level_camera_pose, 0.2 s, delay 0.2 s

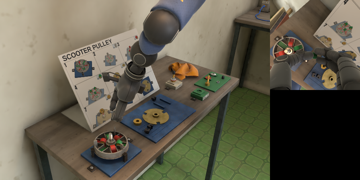R -63 532 746, -34 91 22, 9 -21 97, 4, tips 0 -16 159, 15 7 159, -15 14 161. Base. Camera 642, 0 51 86, 100 -1 0
R484633437466591522509479597004t500500500i500500500m500500500 B500500500

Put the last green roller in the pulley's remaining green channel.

R482631429471595507480487597000t500502499m500496497
